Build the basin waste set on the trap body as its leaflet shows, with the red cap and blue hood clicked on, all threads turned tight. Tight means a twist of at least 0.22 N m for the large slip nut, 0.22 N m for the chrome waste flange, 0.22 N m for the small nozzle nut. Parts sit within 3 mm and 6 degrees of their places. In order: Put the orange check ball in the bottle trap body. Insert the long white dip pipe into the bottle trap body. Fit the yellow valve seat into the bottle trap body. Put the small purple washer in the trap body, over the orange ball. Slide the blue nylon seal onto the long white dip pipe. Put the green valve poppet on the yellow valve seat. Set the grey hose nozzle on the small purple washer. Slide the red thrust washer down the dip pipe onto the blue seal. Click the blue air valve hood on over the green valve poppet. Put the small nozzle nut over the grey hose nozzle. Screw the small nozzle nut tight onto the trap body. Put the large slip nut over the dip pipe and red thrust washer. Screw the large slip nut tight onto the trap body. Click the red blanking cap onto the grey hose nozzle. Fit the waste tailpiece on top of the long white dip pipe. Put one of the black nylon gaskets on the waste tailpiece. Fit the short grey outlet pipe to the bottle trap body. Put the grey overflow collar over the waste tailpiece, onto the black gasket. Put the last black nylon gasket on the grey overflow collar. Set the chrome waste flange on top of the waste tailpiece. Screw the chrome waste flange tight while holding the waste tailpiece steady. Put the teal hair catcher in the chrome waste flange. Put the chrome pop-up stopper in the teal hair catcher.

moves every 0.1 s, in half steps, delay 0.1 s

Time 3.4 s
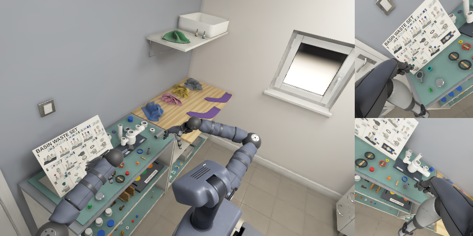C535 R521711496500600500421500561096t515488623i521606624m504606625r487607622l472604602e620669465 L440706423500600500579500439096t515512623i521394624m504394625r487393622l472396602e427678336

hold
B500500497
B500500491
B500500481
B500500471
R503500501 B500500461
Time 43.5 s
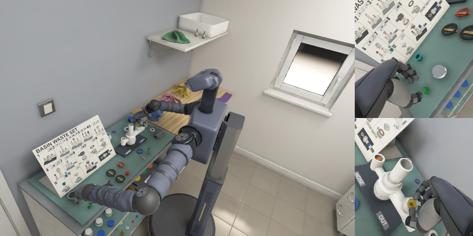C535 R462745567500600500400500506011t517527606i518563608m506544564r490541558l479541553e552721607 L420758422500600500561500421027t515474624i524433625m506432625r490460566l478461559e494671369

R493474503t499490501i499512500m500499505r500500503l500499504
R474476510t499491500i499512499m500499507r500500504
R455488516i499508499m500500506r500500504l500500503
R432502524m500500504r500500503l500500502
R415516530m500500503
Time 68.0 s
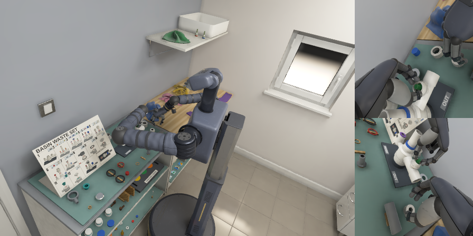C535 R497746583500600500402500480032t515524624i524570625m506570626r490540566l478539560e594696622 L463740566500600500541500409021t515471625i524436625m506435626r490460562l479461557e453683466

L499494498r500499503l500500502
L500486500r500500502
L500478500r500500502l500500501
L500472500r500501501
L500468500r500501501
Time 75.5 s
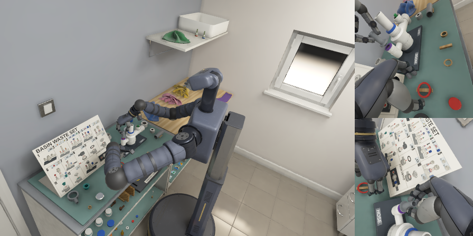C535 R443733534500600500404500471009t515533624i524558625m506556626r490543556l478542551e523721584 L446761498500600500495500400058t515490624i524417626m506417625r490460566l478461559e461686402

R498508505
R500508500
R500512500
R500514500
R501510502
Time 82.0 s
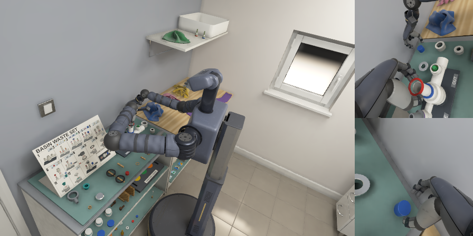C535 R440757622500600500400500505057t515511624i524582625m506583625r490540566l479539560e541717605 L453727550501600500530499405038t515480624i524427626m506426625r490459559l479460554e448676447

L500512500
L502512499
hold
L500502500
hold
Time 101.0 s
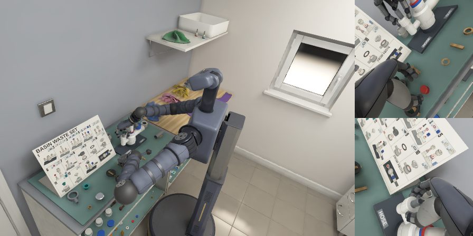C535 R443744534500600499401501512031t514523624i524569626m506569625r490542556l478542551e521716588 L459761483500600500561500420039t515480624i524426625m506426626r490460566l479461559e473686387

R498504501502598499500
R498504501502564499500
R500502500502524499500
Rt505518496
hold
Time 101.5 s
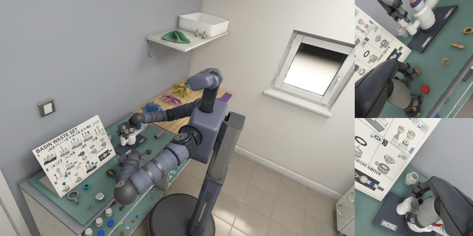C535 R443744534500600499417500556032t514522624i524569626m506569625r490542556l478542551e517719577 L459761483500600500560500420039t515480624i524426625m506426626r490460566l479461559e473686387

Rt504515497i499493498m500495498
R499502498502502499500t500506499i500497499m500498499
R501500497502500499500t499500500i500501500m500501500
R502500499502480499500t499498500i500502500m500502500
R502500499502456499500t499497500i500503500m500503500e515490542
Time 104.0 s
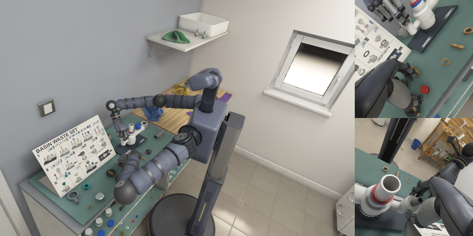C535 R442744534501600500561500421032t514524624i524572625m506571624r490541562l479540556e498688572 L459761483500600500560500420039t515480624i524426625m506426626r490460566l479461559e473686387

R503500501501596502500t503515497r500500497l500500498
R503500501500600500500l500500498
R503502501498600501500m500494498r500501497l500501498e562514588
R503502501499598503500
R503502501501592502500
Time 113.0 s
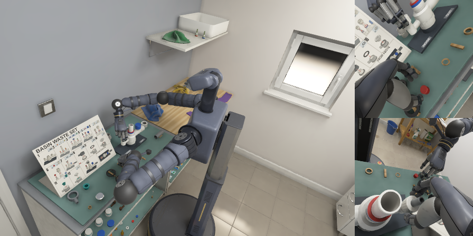C535 R442745534501600499556499417036t515521624i524572625m506573625r490540566l478539559e499687575 L459761483500600500560500420039t515480624i524426625m506426626r490460566l479461559e473686387

R500498500503438501500t500501500i499500500m500495500
Rt499499500i499501500m500495500
R499500503502514499500t499506499i500496499m500499499e505496515
R500502504502544499500t500512498i500493499m500497499r500500497l501500498
R500502504503570501500t501513498
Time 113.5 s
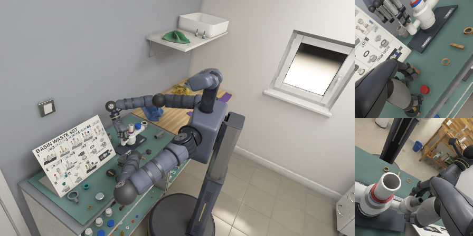C535 R442745534501600500566499425033t514522624i524571625m506570625r490540565l479539559e497685570 L459761483500600500560500420039t515480624i524426625m506426626r490460566l479461559e473686386

R502500504501590502500t503513497i499493499m500495498r500500497l501500497
R502500504500600500500t503514497i498492499m500494498r500500497e561514610
R503500501500602500500t504515496i498491498m500493497r500500497l500500498
R503500501501598502500t504516496i498490497m500492497r500500497l500500498
R503500501499592503500t504517496r500500497l500500498e551484569
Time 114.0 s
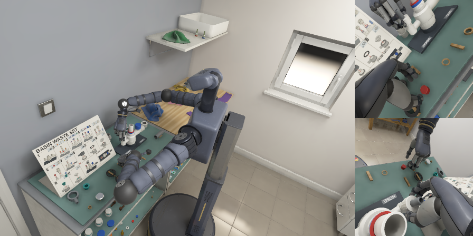C535 R442745534501600501483501401031t514523624i524570625m506569625r490540561l479540555e511688596 L458761483500600500560500420039t515480624i524426625m506426626r490460566l479461559e473686386

R503500501498584501500i499490498m500493498l500501498
R504500498498578501500r500501497l500501498
R504500498501574502500e517480523
R504500498501572502500
R503500497500570500500t504517496r500501499l500501499
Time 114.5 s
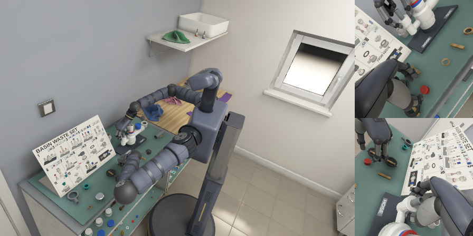C535 R443745534501600501422501437031t515523624i524570625m506569625r490541557l479541552e517682605 L459761483500600500560500420039t515480624i524426625m506426626r490460566l479461559e473686387

R503500497500574500500
R503500497501584502500
R502500495501592502500t505517496r499501499
R502500495501596502500
R500500496501598502500
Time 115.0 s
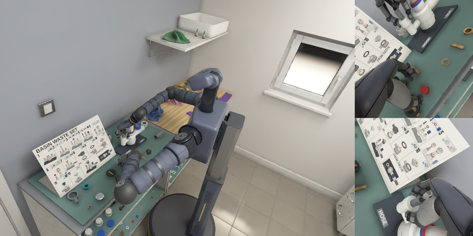C535 R443745534501600500401501512031t515523624i524571626m506569625r490542556l478542551e513689598 L459761483500600500560500420039t515480624i524426625m506426626r490460566l479461559e473686387

R499500494501600502500e453524427
R499500494501592502500
R498500495503554501500
R498500495502518499500
R498500496500504500500
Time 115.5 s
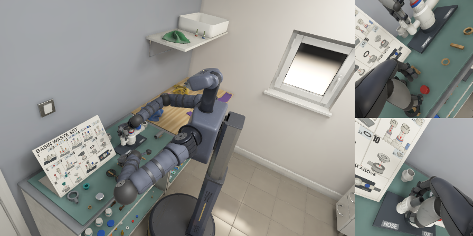C535 R443745534501600501426500567031t515523624i524570626m506569625r490542556l478542551e506693585 L459761483500600500560500420039t515480624i524426625m506426626r490460566l479461559e473686387

hold
hold
Rt504512497i499493498m500495498r500501500
R498500496500498500500t501503500i500498500m500499500r500501500
R498500496498478501500t500499500i500501500m500501500r500499500
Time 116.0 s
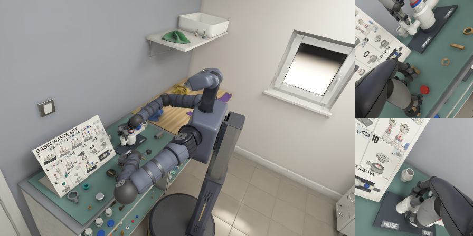C535 R443745534501600501426500567032t515523624i524571625m506570625r490543556l478542551e505694585 L459761483500600500560500420039t515480624i524426625m506426626r490460566l479461559e473686387

R498500496498452501500t500498500i500502500m500502500r500499500
R499498498500428500500t500497500i500503500m500503500e530480557
R500498500500412500500t500496500i500504500m500503500
R501500502498404501500t500496500i500504500m500504500r500498503l500498504e541468565
R501500502498402501500r500499506l500499503
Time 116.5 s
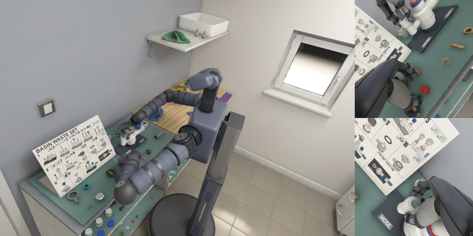C535 R443745534501600501400501505042t515518624i524576626m506575625r490541557l478541552e513688599 L459761483500600500561500420039t515480624i524426625m506426626r490460566l479461559e473686386

R501498502498408501500t500499500l501498504
R501498502498416501500m501500500r500500503l501499504e514458526
R499498503498424501500r500500502l501499504
R496496502498430501500r500500502l500500503
R498498501498432501500r500500502
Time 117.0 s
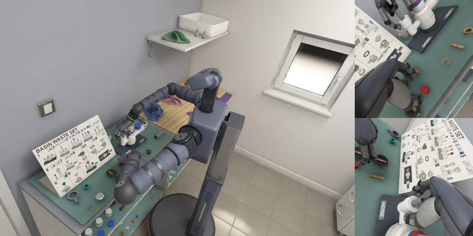C535 R443745534501600501425501434044t515517624i524577626m507576625r490540563l479539559e516680604 L459761483500600500561500420039t515480624i524426625m506426626r490460566l479461559e473686387

R498498501498430501500r500500502
R498500501497426499500r500500502e488550473
R498500501499424498500e479556459
R500502500500414500500
R500500500500406500500
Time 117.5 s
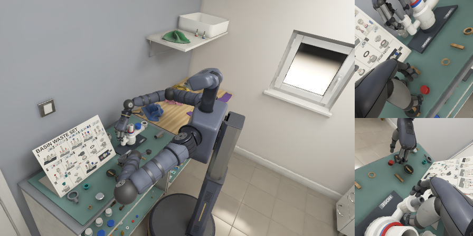C535 R443745534501600500486500401044t515517624i524577626m507576625r490540566l478539559e511690596 L459761483500600500560500420039t515480624i524426625m506426626r490460566l479461559e473686387

R499500498500402500500
R499500498500402500500t500505500i500495500m500496500
R499500498501402502500t500511500i500489500m500495500
R500500500503408501500t500505500i500494500m500495500
R498498501503438501500t500499500i499494500m500495500
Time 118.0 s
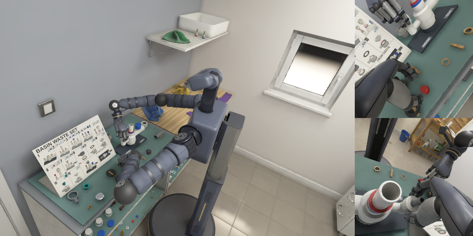C535 R443745534500600499569499427034t515522625i525571626m507572625r490540566l478539559e497687569 L459761483500600500560500420039t515480624i524426625m506426626r490460566l479461559e473686387

Ri499499499m500495500
R499498503504514500500t500506499i499496499m500499499e503494516
R500500504502544499500t500514497i499493498m500498498r500500498l501500498
R500502504502570499500t501520496i499490498m499495498r500500497
R500500504503590501500t502519496i499489498m499493498l501500497e553520610
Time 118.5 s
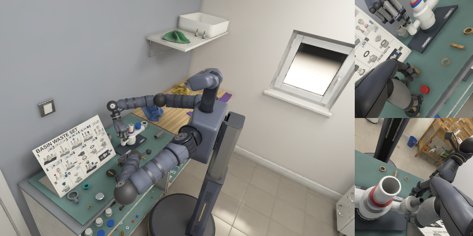C535 R442745534501600500554500416032t514523624i524570626m506570625r490540564l479539558e499688575 L459761483500600500560500420039t515480624i524426625m506426626r490460566l479461559e473686387

R501500502501600502500t503518496r500500497
R503500501498600501500t504517496r500500497l501500498e563510599
R503500501498598501500m500492498l501500498
R503500501501596502500r500500497l500500498
R502500499501588502500
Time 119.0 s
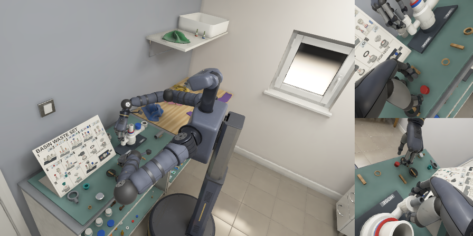C535 R442745534501600501466501406031t514523624i525570626m506570625r490540560l479539554e514689599 L459761483500600500560500420039t515480624i524426625m506426626r490460566l479461559e473686386

R504500498498580501500i498489497r500501497l500500498
R504500498498576501500
R504500498500574500500e512498512
R503502497500574500500r500501498l500501499
R503502497501578502500
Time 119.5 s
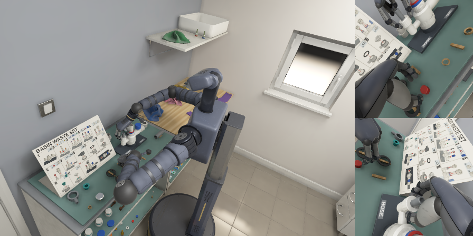C535 R443745534501600500413501451031t514523624i524570626m506569625r490541557l479540552e518687604 L458761483500600500560500420039t515480624i524426625m506426626r490460566l479461559e473686387

R503500497501586502500
R501500497500594500500t505517495r499502499l500501499
R500500496502598499500e462526445
R500500496503600501500
R499500494503600501500e453522422
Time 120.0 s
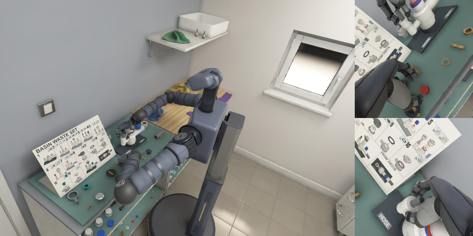C535 R443745534501600500406501535031t515523624i524570625m506569625r490543556l478541551e511695593 L459761483500600500560500420039t515480624i524426625m506426626r490460566l479461559e473686387

R499500494503582501500
R500500496503542501500
R500500496500512500500
hold
hold
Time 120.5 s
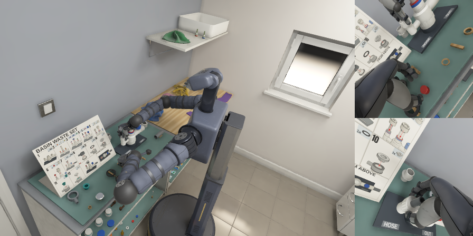C535 R443745534501600500426501567031t515523624i524570625m506569625r490543556l478541551e507697584 L459761483500600500560500420039t515480624i524426625m506426626r490460566l479461559e473686387

R498498496501500502500t502510499i499494499m500496499
R498498496501498502500t500501500i500499500m500499500
R498500496500478500500t500499500i500501500m500501500
R498500496500452500500t500498500i500503500m500503500
R499500498498428501500t500497500i500504500m500504500e528478557
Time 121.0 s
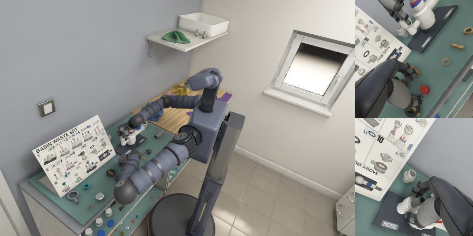C535 R443745534500600501416500553036t515521624i524571626m506571626r490543556l478541551e508696588 L459761483500600500560500420039t515480624i524426625m506426626r490460566l479461559e473686387

R503500501498412501500t500496500i500505500m500505500r500499502l500500502
R501498502500404500500r500498504l500499503
R501498502500402500500r501497505e537468556
R501498502498408501500r500499506l501499505
R499500503497414499500l501500503e512458527
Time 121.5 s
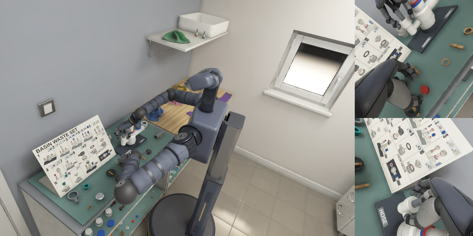C535 R443745534501600501404501471044t515517624i524576626m506576626r490540561l478540555e517688603 L459761483500600500560500420039t515480624i524426625m506426626r490460566l479461559e473686387

R498500501497420499500r500500504l500500503
R496496502498426501500r500500502l500500502
R499498503498430501500r500500502
R498498501498428501500
R500500500498424501500l501500501
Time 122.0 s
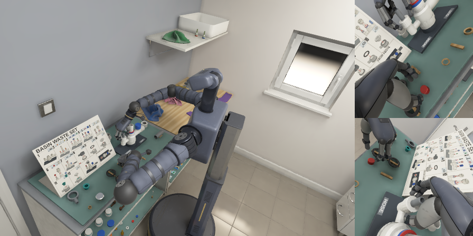C535 R443745534500600501446501416044t515517624i524576626m506576626r490541566l478540558e516685603 L459761483500600500560500420039t515480624i524426625m506426626r490460566l479461559e473686387

R500502500500418500500
R499500498500410500500l500499501
R497500499500404500500l500499501
R497500499500402500500
R499500498500400500500t500507500i500494500m500495500
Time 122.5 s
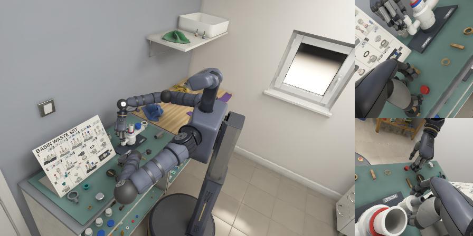C535 R442745534500600500528500404045t515517624i524576626m506576626r490541566l478539560e504689585 L459761483500600500560500420039t515480624i524426625m506426626r490460566l479461559e473686387

R500500500502400499500t500511500
R500498500502416499500t500506500i500494500m500495500
R500498500502450499500t500499500i499499500m500494500
R501498502504488500500
R502500504504524500500t500508499i499496499m500498499l500500499
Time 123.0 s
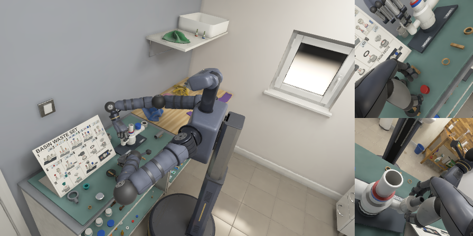C535 R442745533501600499576499435035t515521625i524572626m506569626r490541566l479539560e495685564 L459761483500600500560500420039t515480624i524426625m506426626r490460566l479461559e473686387

R500502504503552501500t501515497i500492498m500497498r500500497l501500497e522508573
R500502504501578502500t502520495i499491498m500494497
R502500504501594502500i499491498m500493497r500500497l501501497
R502500504500600500500r500500497l501501497e562514606
R503500501500600500500t504517496i499490498
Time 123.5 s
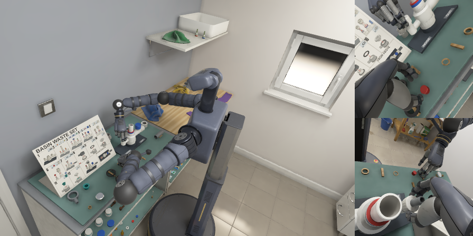C535 R442745534500600501515501401031t513524624i524571625m506570625r490540562l479540556e506689588 L458761483500600500560500420039t515480624i524426625m506426626r490460566l479461559e473686387

R503500501500596500500t505517496r500500497l500500498
R503500501498590501500r500500497l500500498e546486562
R504500498499582503500
R504500498499576503500i498490498m500493498r500501497l500501498
R503500497498572501500e515488519
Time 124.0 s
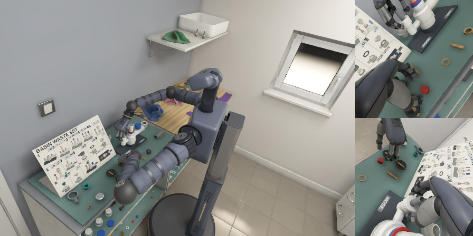C535 R442746534500600500438501421031t513524624i525571625m506569625r490541558l479540553e516685603 L459761483500600500560500420039t515480624i524426625m506426626r490460566l479461559e473686387

R503500497500572500500
R503500497500572500500
R503500497501576502500t506517496r499501499l500501499
R502500495501586502500
R501500493501594502500
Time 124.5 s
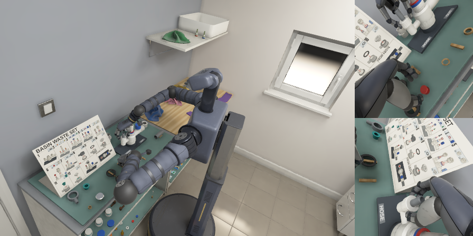C535 R443746534501600500402501481031t514524624i524571626m506569625r490542556l478542551e516688602 L459761483500600500560500420039t515480624i524426625m506426626r490460566l479461559e473686387

R501500493500598500500
R499500494500600500500
R497500493503600501500e453524422
R497500493503582501500e459514429
R498500495501542502500
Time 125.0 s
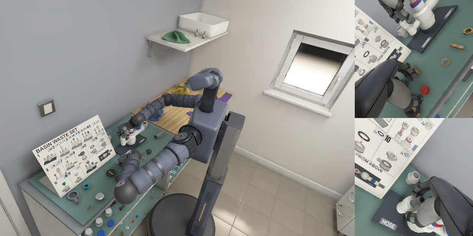C535 R443746534501600500422501563031t514523624i524570626m506569625r490542556l478542551e507696586 L459761483500600500560500420039t515480624i524426625m506426626r490460566l479461559e473686387

hold
hold
hold
R499500498500500500500
hold
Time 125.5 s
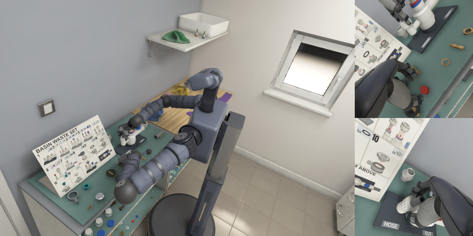C535 R443746534500600500426500567031t514524624i524571626m506569625r490542556l478542551e506696585 L459761483500600500560500420039t515480624i524426625m506426626r490460566l479461559e473686387

hold
hold
R497500497t504512498i499494499m500496499r500501500
R495500494t501503500i500498500m500499500r500501500
R497500493501480502500t500499500i500501500m500501500r500499500
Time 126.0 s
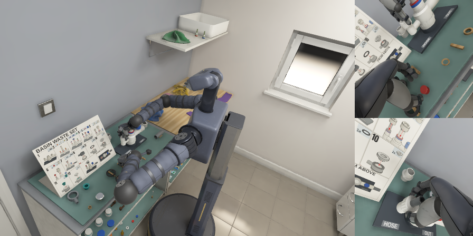C535 R443746534501600500426501567032t514523625i524571626m506570625r490543556l478542551e506696585 L459761483500600500560500420039t515480624i524426625m506426626r490460566l479461559e473686387

R498500495500452500500t500498500i500503500m500502500r500499500
R499500498500426500500t501497500i500504500m500503500
R501500502498410501500t500495500i500505500m500504500r500500501l500500501e540474568
R502500504498402501500t500496500m500504500r500500503l500499504
R501498502498402501500i500501500r500499504l500499503
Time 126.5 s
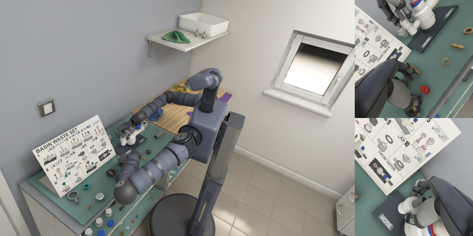C535 R443746534501600501400501504043t514518625i524576626m506575625r490541558l478541552e514691599 L459761483500600500561500420039t515480624i524426625m506426626r490460566l479461559e473686387

R501498502498410501500t501499500m501501500r500499507l501498505e525468539
R499498503498418501500t501500500l500500503e510454526
R499498503498424501500r500500504l500500503
R498498501498428501500r500500502l500500502
R498500501498430501500r500500502
